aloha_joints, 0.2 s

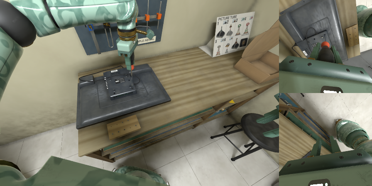R joints 96 81 -69 136 -124 126 101, 355 -328 968, -1 1 -100, -100 0 1, 30. L joints 115 28 -98 84 137 -107 -5, 564 134 962, -2 -3 -100, -100 8 2, 35. Torso joints 238. Base. Head 11 53. Camera 183 15 1263, 59 12 -80, 20 -98 0
[2.000, 0.483, -1.718, 1.467, 2.389, -1.862, -0.089, 0.32, 1.668, 1.416, -1.197, 2.373, -2.161, 2.192, 1.769, 0.27, 0.238, 0.000, 0.000, 0.000, 0.200, 0.921]

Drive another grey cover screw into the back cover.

[2.073, 0.480, -1.825, 1.485, 2.400, -1.749, 0.389, 0.00, 1.667, 1.417, -1.197, 2.373, -2.161, 2.191, 1.769, 0.27, 0.238, 0.000, 0.000, 0.000, 0.200, 0.921]
